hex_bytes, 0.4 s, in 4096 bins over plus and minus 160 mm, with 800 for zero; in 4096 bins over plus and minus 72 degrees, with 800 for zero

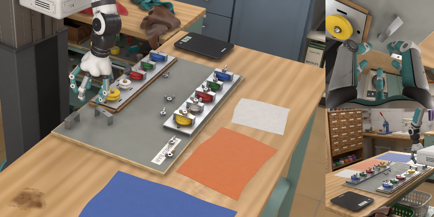R -175 898 1510, -21 98 2, -84 -17 -52, 67, tips 0 -42 147, 39 -13 146, 24 34 146, -24 34 146, -39 -13 146. Camera 997, 4 53 85, 100 -7 0

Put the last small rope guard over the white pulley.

9E5AD78F182C79C9C2923800800800800800800800800800800800800800800800
